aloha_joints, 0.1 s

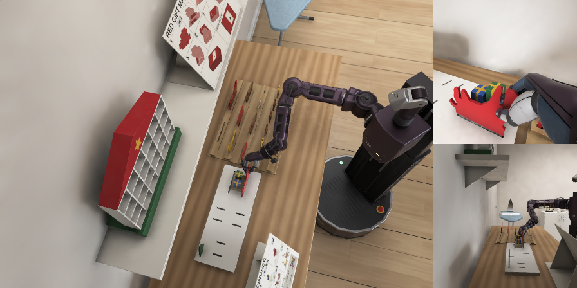R joints 90 57 -118 103 14 -52 145, 604 -258 97, 53 32 -78, 68 -71 17, 2, tips 12 33 104, 17 49 106, 4 46 105, -10 58 103, -23 59 92. Torso joints 655. Base. Camera 953 283 1794, -16 -40 -90, -85 52 -8
[1.576, 0.987, -2.053, 1.799, 0.241, -0.900, 2.532, 0.02, 0.012, 0.033, 0.104, 0.017, 0.049, 0.106, 0.004, 0.046, 0.105, -0.010, 0.058, 0.103, -0.023, 0.059, 0.092, 0.655, 0.000, 0.000, 0.000]

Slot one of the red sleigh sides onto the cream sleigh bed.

[1.572, 0.986, -2.052, 1.800, 0.235, -0.908, 2.537, 0.00, 0.012, 0.043, 0.100, 0.017, 0.045, 0.104, 0.004, 0.041, 0.103, -0.010, 0.059, 0.103, -0.023, 0.060, 0.092, 0.655, 0.000, 0.000, 0.000]
